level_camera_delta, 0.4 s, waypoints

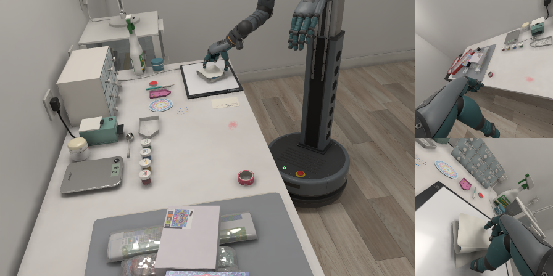R -23 673 1492, -16 97 17, -98 -17 6, 54, tips 14 0 124, 15 94 125, 6 44 74, -10 40 66, -22 39 59. L 251 410 1064, 0 100 0, 62 0 79, 96, tips 15 12 123, 21 -106 124, 4 -106 125, -13 -107 122, -28 -104 102. Camera 1459, -5 58 82, 100 9 0

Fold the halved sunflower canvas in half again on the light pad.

R493499502498511496509t501494500i501507500m500500500r500500500l500500500 L500500500500500500500
